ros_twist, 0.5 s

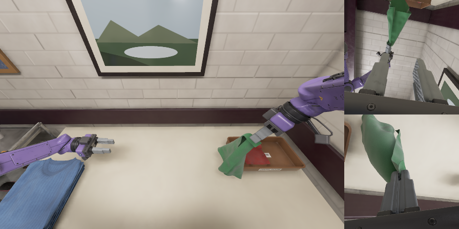R 403 -305 389, 4 35 -94, -60 76 26, 2. L 457 297 251, 1 -100 -9, 100 1 0, 38. Base. Head 0 43. Camera 133 0 758, 73 0 -68, 0 -100 0

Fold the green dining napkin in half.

right_twist: {linear: {x: 0.015, y: 0.019, z: 0.025}, angular: {x: 0.44, y: -0.25, z: 0.39}}
right_gripper: {position: 0.005}
left_twist: {linear: {x: 0.000, y: 0.000, z: 0.000}, angular: {x: 0.00, y: 0.00, z: 0.00}}
left_gripper: {position: 0.038}
cmd_vel: {linear: {x: 0.000, y: 0.000}, angular: {z: 0.000}}
head: {pan: 0.00, tilt: 0.00}
